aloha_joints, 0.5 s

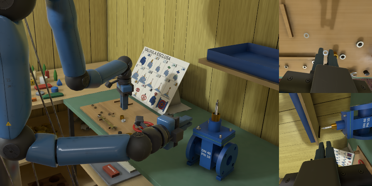R joints -7 -10 101 89 -40 2, 520 -15 1041, 68 73 0, 0 0 -100, 7. L joints 57 5 90 0 -94 -35, 288 543 841, 0 0 -100, 39 -92 0, 14. Torso joints 771. Base. Camera 373 -939 1497, -1 93 -37, 100 1 2
[1.000, 0.083, 1.569, -0.003, -1.648, -0.605, 0.15, -0.126, -0.176, 1.770, 1.547, -0.696, 0.028, 0.07, 0.771, 0.000, 0.000, 0.000]

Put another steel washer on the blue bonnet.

[0.632, 0.067, 1.744, 0.001, -1.810, -0.310, 0.12, -0.125, -0.177, 1.770, 1.547, -0.697, 0.029, 0.09, 0.771, 0.000, 0.000, 0.000]
